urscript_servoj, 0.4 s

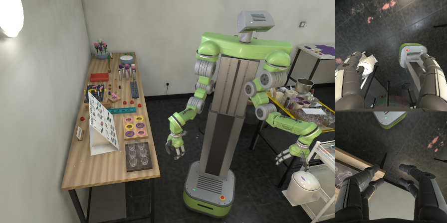R joints 9 -20 74 57 57 -143 -13, 474 -260 159, 0 1 -100, 50 87 1, 43, tips 18 -33 146, 18 26 146, -18 26 146, -18 -25 146. L joints 36 -40 88 65 61 -149 115, 353 395 188, 0 0 -100, 0 -100 0, 126, tips 18 74 147, 18 -74 147, -18 -74 147, -18 74 147. Torso joints 830. Base. Camera 1355 -56 1122, -78 -23 -58, -31 95 4
servoj([0.1656, -0.3545, 1.2884, 0.9957, 0.9919, -2.4969, -0.2256]) # right
rq_move(169) # right
set_thumb([0.018, -0.033, 0.146]) # right
set_index([0.018, 0.026, 0.146]) # right
set_middle([-0.018, 0.026, 0.146]) # right
set_ring([-0.018, -0.025, 0.146]) # right
servoj([0.6303, -0.7017, 1.5419, 1.1365, 1.0687, -2.6056, 2.0088]) # left
rq_move(0) # left
set_thumb([0.018, 0.074, 0.147]) # left
set_index([0.018, -0.074, 0.147]) # left
set_middle([-0.018, -0.074, 0.147]) # left
set_ring([-0.018, 0.074, 0.147]) # left
set_torso([0.830])
set_base([0.000, 0.000, 0.0000])

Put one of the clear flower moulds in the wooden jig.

servoj([0.4024, -0.2741, 1.2295, 0.9715, 0.9696, -2.4806, -0.3399]) # right
rq_move(162) # right
set_thumb([0.018, -0.031, 0.147]) # right
set_index([0.018, 0.031, 0.147]) # right
set_middle([-0.018, 0.031, 0.147]) # right
set_ring([-0.018, -0.031, 0.147]) # right
servoj([0.6300, -0.7132, 1.5769, 1.1202, 1.0820, -2.6223, 2.0227]) # left
set_torso([0.823])
